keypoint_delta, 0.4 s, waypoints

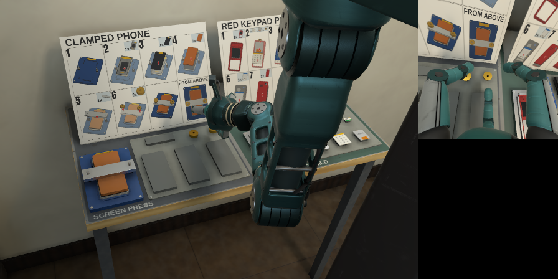R 61 734 920, -16 63 76, 98 20 3, 64, tips 0 -40 153, 35 20 153, -35 20 152. Base. Camera 818, 4 67 74, 100 -7 0

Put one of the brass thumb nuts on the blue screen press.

R500513500504502500496500499i499500499m501500500 B500500500
